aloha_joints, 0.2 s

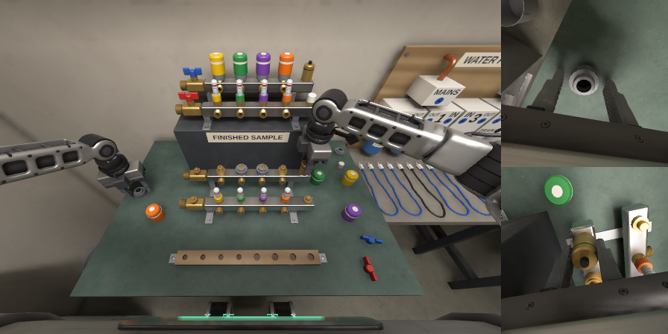R joints 67 39 -75 95 73 -92 142, 463 -179 921, 0 0 -100, -100 -1 0, 31. L joints 74 63 -104 84 85 -61 43, 435 398 822, 0 0 -100, 34 -94 0, 54. Torso joints 463. Base. Head 0 50. Camera 117 0 1331, 64 0 -77, 0 -100 0
[1.292, 1.097, -1.814, 1.463, 1.483, -1.073, 0.750, 0.49, 1.173, 0.689, -1.307, 1.659, 1.267, -1.603, 2.487, 0.28, 0.463, 0.000, 0.000, 0.000, 0.000, 0.874]

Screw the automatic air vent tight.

[1.279, 1.088, -1.815, 1.449, 1.482, -1.060, 0.747, 0.49, 1.173, 0.687, -1.306, 1.654, 1.269, -1.600, 2.484, 0.01, 0.463, 0.000, 0.000, 0.000, -0.001, 0.871]
